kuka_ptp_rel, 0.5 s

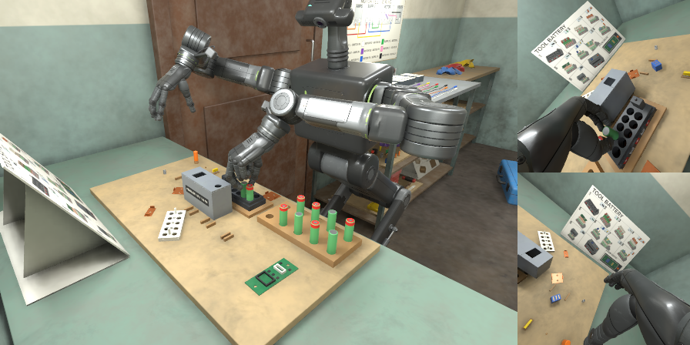R joints 122 64 -85 117 -99 86 -128, 488 -269 211, 0 0 -100, 100 0 0, 96, tips 15 -12 123, 21 106 124, 4 106 125, -13 107 122, -28 104 102. L joints 107 37 -91 118 65 -69 63, 486 42 87, -1 -4 -100, -91 42 -1, 17, tips 15 -29 124, 24 -61 125, 7 -60 125, -10 -42 56, -22 -42 51. Torso joints 175. Base. Camera 952 608 468, -61 -67 -43, -74 68 -1

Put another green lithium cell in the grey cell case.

R: PTP_REL {A1 0.03, A2 -0.03, A3 0.01, A4 0.04, A5 0.00, A6 0.04, A7 0.05}
L: PTP_REL {A1 2.78, A2 2.61, A3 2.59, A4 1.22, A5 4.85, A6 -1.95, A7 -2.48}
L: GRIP(29.3)
L: SET_thumb({thumb_x -0.1, thumb_y 2.1, thumb_z 0.2})
L: SET_index({index_x -0.1, index_y -5.3, index_z 0.0})
L: SET_middle({middle_x 0.0, middle_y -8.1, middle_z -0.1})
L: SET_ring({ring_x 0.3, ring_y 1.1, ring_z 6.3})
L: SET_little({little_x -0.8, little_y 0.3, little_z 3.6})
